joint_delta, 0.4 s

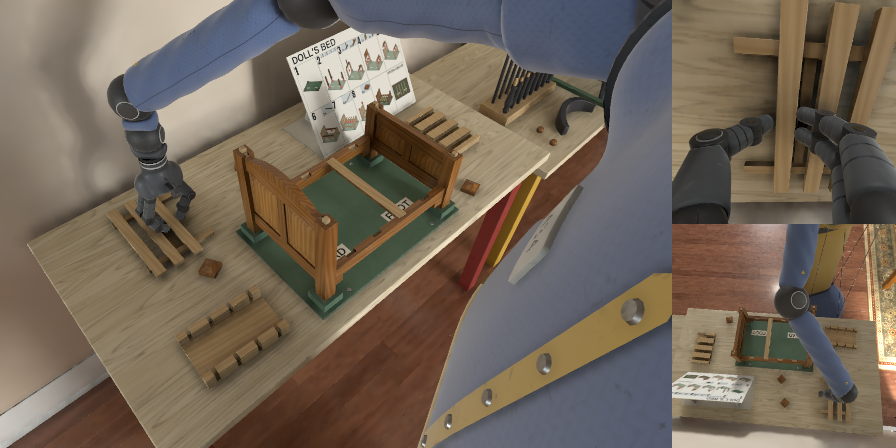R joints 71 31 -109 55 -55 3 50, 894 -366 789, 2 4 -100, 38 92 4, 29, tips 0 -26 176, 15 25 178, -15 26 178. Torso joints 946. Base. Camera 206 165 1694, 26 -59 -77, -91 -42 2

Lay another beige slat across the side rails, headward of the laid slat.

R496497500493503501498497t500503499i500497500m500496500 B500500500
